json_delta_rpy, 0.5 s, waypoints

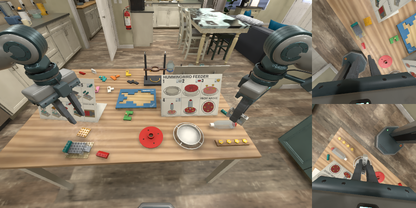R 430 -291 351, 0 -2 -100, -58 81 -1, 15. L 430 310 346, 1 -1 -100, 92 -38 1, 30. Base. Head 0 45. Camera 134 13 711, 71 -1 -71, 0 -100 1

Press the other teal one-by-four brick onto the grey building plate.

{"right": {"position": {"x": 0.7, "y": -10.5, "z": -3.6}, "rotation": {"roll": 0.8, "pitch": 0.1, "yaw": -0.1}, "grip": 0.00}, "left": {"position": {"x": 1.0, "y": -10.8, "z": 2.7}, "rotation": {"roll": 0.6, "pitch": 0.2, "yaw": -0.1}}, "base": {"forward": -0.3, "left": -121.8, "turn_left": -13.2}}
